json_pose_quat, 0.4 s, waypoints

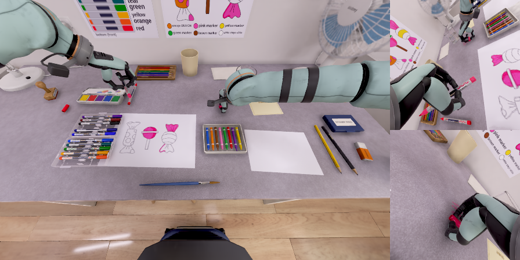R 654 -108 -2, 0 0 -100, 100 1 0, 3, tips 14 27 91, 15 49 92, 6 37 62. L 624 215 121, 0 0 -100, -54 84 0, 1, tips 15 -28 90, 16 -46 92, 6 -37 55. Base. Head 0 33. Camera 287 1 390, 55 0 -83, 0 -100 0
{"right": {"position": [0.654, -0.108, -0.002], "rotation": [0.001, 0.704, 0.711, 0.000], "gripper": 0.003, "thumb": [0.014, 0.027, 0.091], "index": [0.015, 0.049, 0.092], "middle": [0.006, 0.037, 0.062]}, "left": {"position": [0.624, 0.215, 0.121], "rotation": [0.002, 0.284, -0.959, 0.001], "gripper": 0.001, "thumb": [0.015, -0.028, 0.090], "index": [0.016, -0.046, 0.092], "middle": [0.006, -0.037, 0.055]}, "base": [0.000, 0.000, 0.000], "head": [-0.001, 0.576]}

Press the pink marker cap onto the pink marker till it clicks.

{"right": {"position": [0.654, -0.108, -0.001], "rotation": [0.001, 0.704, 0.711, -0.001], "gripper": 0.000, "thumb": [0.016, 0.033, 0.088], "index": [0.017, 0.043, 0.089], "middle": [0.006, 0.037, 0.058]}, "left": {"position": [0.625, 0.215, 0.121], "rotation": [0.002, 0.284, -0.959, 0.000], "gripper": 0.000, "thumb": [0.016, -0.030, 0.089], "index": [0.017, -0.043, 0.090]}}
